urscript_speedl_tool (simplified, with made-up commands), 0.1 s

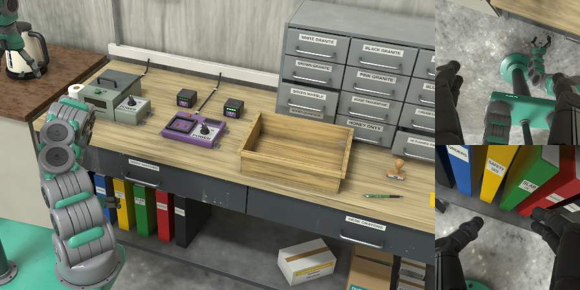R -408 1353 1444, 34 70 63, 92 -39 -6, 69, tips 0 -44 145, 12 42 147, -12 42 147. L -656 769 1466, -1 100 0, 99 1 -13, 126, tips 0 75 145, 12 -74 147, -12 -74 147. Camera 1648, 1 58 81, 100 -2 0

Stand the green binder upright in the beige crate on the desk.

right: speedl(in_tool([-0.012, 0.027, 0.088, -0.10, 0.60, 0.43]), a=5)
right: rq_move(114)
right: set_thumb([0.000, 0.000, 0.000])
right: set_index([0.000, 0.000, 0.000])
right: set_middle([0.000, 0.000, 0.000])
left: speedl(in_tool([0.000, 0.000, 0.000, 0.00, 0.00, 0.00]), a=5)
left: rq_move(0)
left: set_thumb([0.000, 0.000, 0.000])
left: set_index([0.000, 0.000, 0.000])
left: set_middle([0.000, 0.000, 0.000])
